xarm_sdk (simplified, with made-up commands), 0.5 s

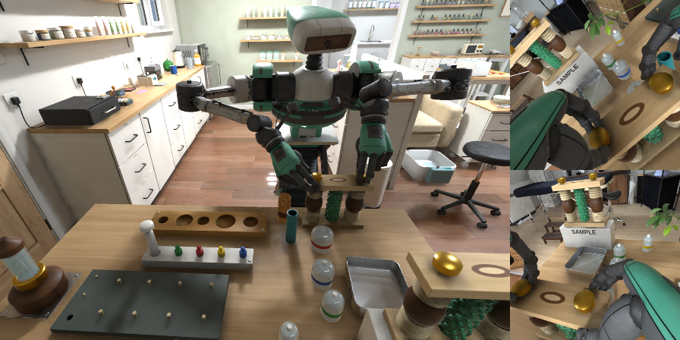R 534 -62 150, 1 70 -71, 100 -1 1, 52, tips 15 13 124, 24 80 126, 7 80 125, -10 43 56, -22 42 51. L 535 64 170, 0 0 -100, -99 16 0, 21, tips 16 -28 124, 23 -64 125, 6 -64 125, -10 -41 57, -22 -41 52. Base. Camera 1111 -194 530, -86 -4 -51, -3 100 -2
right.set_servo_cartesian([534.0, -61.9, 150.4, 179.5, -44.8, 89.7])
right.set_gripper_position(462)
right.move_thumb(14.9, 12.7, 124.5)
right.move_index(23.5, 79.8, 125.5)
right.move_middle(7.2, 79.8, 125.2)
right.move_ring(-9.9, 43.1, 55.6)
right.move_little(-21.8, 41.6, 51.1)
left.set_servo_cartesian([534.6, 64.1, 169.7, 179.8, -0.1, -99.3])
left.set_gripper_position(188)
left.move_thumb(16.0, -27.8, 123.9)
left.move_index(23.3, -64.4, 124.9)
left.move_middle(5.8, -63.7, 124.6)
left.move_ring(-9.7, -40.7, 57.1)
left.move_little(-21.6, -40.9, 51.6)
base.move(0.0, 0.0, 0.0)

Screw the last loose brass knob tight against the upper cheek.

right.set_servo_cartesian([534.0, -61.8, 150.3, 179.4, -44.8, 89.9])
right.set_gripper_position(333)
right.move_thumb(16.8, 43.1, 117.4)
right.move_index(22.3, 64.8, 123.5)
right.move_middle(6.7, 64.8, 121.3)
right.move_ring(-10.1, 43.0, 55.6)
right.move_little(-21.2, 40.8, 51.8)
left.set_servo_cartesian([534.1, 63.1, 168.3, 179.8, 0.0, -130.2])
left.set_gripper_position(58)
left.move_thumb(15.8, -50.5, 116.0)
left.move_index(21.4, -52.6, 121.2)
left.move_middle(5.7, -54.5, 120.7)
left.move_ring(-10.8, -43.6, 55.3)
left.move_little(-21.2, -40.9, 51.6)
base.move(0.2, -0.2, 0.0)
